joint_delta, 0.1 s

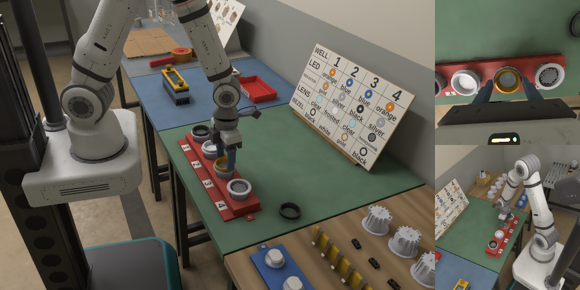R joints 15 23 135 0 22 -26, 414 -92 82, 0 0 -100, 19 -98 0, 64. Torso joints 490. Base. Camera 208 -900 727, 18 80 -58, 98 -22 1

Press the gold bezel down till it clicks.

R501495499500505499484 B500500500
